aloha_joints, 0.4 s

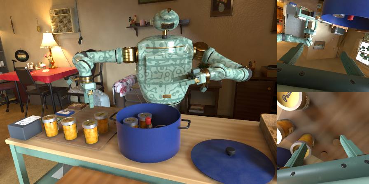R joints 105 91 -97 112 123 -107 -61, 389 -477 936, 1 -1 -100, -90 -44 0, 86. L joints 63 44 -59 116 124 -37 -36, 459 1 1045, 9 -98 -17, 100 9 1, 96. Torso joints 277. Base. Camera 1406 -242 1282, -96 4 -28, 5 100 -5
[1.105, 0.776, -1.037, 2.025, 2.157, -0.652, -0.631, 0.88, 1.825, 1.581, -1.687, 1.955, 2.140, -1.860, -1.066, 0.78, 0.277, 0.000, 0.000, 0.000]

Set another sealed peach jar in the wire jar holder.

[1.108, 0.773, -1.041, 2.026, 2.150, -0.649, -0.626, 0.88, 1.825, 1.584, -1.688, 1.954, 2.138, -1.857, -1.071, 0.78, 0.277, 0.005, 0.015, 0.136]
